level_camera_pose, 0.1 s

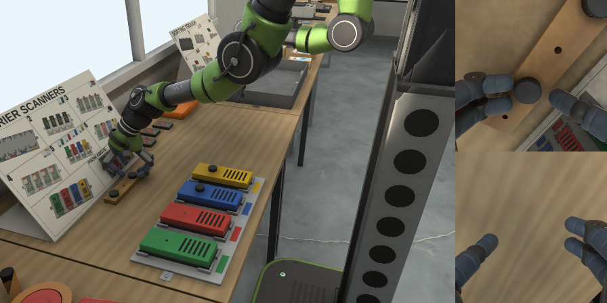R -4 517 1229, 0 100 0, 98 0 20, 67, tips 0 -43 145, 12 42 147, -12 42 146. L -275 606 872, 0 100 0, -99 0 -17, 32, tips 0 25 130, 12 -24 131, -12 -24 130. Base. Camera 623, 0 52 86, 100 0 0
R499629557500600500598500520067t500500500i500500500m500500500 L431652468500600500401500483032t500500500i500500500m500500500 B500500500

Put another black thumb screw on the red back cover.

Rt500499500 L431652468500600500401500483025t500495500i500505500m500505500
